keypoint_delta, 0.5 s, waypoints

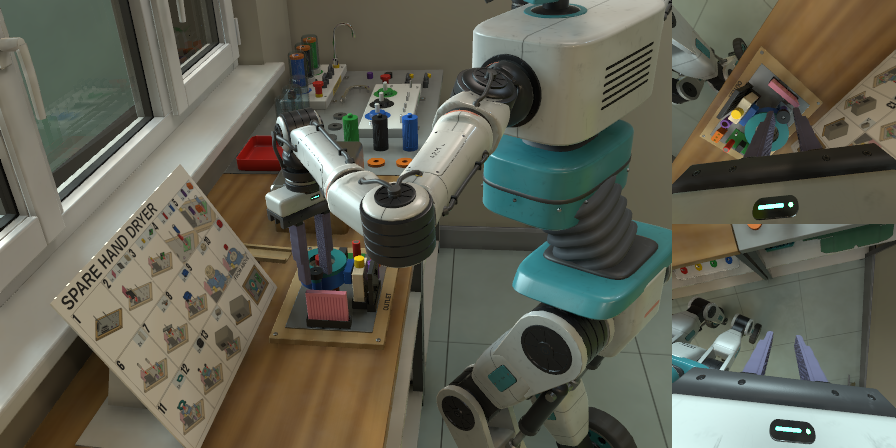R 402 553 1599, 0 100 0, 50 0 87, 40. L -86 654 986, 0 100 -1, -79 0 -62, 34. Base. Camera 764, -4 50 87, 100 8 0

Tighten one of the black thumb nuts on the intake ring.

R500500500 L500499500517500486483500514 B500500500
